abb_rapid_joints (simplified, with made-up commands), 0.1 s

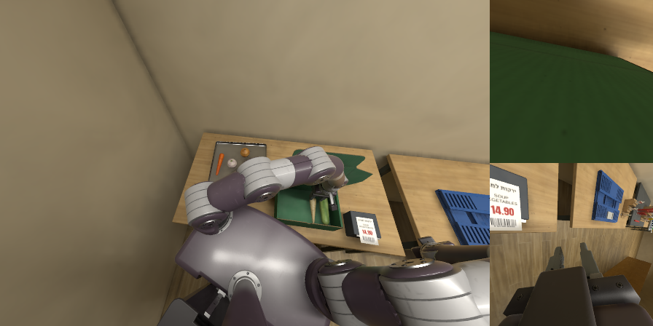R joints 48 11 40 117 -1 -29 -89, 341 -501 255, 45 -49 -75, 50 -56 66, 34. L joints -43 66 18 61 0 35 64, 425 -148 71, 0 -1 -100, 38 -93 1, 39. Torso joints 846. Base. Camera 2 30 886, 44 26 -86, 50 -87 0
T_ROB_R: MoveAbsJ [48.1,10.7,39.6,116.6,-0.6,-28.6,-89.4], v10, fine, tool0;
T_ROB_R: g_MoveTo 34.3;
T_ROB_L: MoveAbsJ [-42.5,66.1,17.9,60.6,0.5,34.8,64.2], v10, fine, tool0;
T_ROB_L: g_MoveTo 39.2;
Set_torso [845.7];
Set_base [0.0,0.0,0.0];

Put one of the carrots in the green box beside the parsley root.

T_ROB_R: MoveAbsJ [48.1,10.6,39.6,116.7,-0.5,-28.6,-89.4], v10, fine, tool0;
T_ROB_L: MoveAbsJ [-41.7,53.3,21.3,71.6,0.4,33.6,63.4], v600, fine, tool0;
Set_base [0.0,-0.2,0.0];
